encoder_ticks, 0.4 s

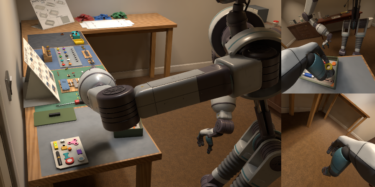R joints 11 63 -86 110 -23 -82 160, 73 -415 515, 0 -1 -100, 50 -86 1, 60, tips 21 18 153, 30 98 155, 6 98 154. L joints 100 26 -98 96 120 -79 -66, 517 -25 929, -20 22 -95, 71 70 1, 16, tips 22 -32 153, 23 -82 155, 9 -56 79. Torso joints 501. Base. Camera 362 1173 1676, 7 -89 -45, -100 -9 2
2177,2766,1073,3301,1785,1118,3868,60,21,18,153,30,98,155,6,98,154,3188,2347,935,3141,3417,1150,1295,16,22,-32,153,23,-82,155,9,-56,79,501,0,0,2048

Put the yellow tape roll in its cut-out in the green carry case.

2177,2766,1073,3301,1785,1118,3868,60,22,18,153,30,98,155,6,98,154,3187,2342,933,3144,3416,1143,1294,2,22,-35,152,24,-79,154,9,-56,81,501,0,0,2048
